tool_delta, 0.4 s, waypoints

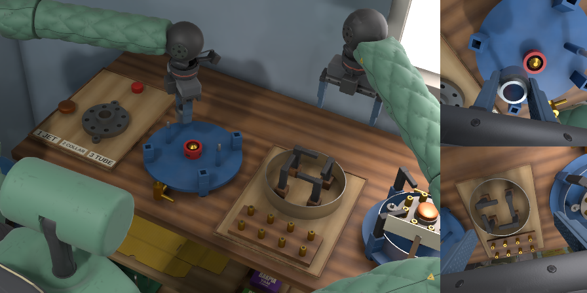R 317 930 1113, 0 100 0, 88 0 -47, 110. L -46 1052 1233, 0 100 0, 38 0 -93, 38. Camera 1188, 3 69 73, 100 -4 0

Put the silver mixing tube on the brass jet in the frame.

R501500500500500500500 L512542541499500500490
